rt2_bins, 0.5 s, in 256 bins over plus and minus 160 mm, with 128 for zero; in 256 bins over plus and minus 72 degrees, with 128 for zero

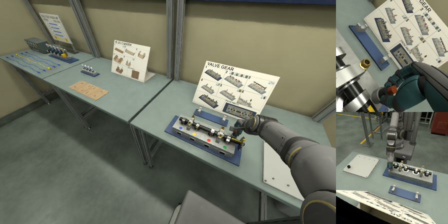R 493 75 86, 0 0 -100, 99 17 0, 14, tips 13 24 104, 19 51 106, 6 51 105. Base. Camera 11 198 596, 61 35 -71, 49 -87 0

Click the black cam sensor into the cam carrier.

0 128 128 126 128 128 128 205 124 108 136 130 140 133 127 137 132 128 128 128
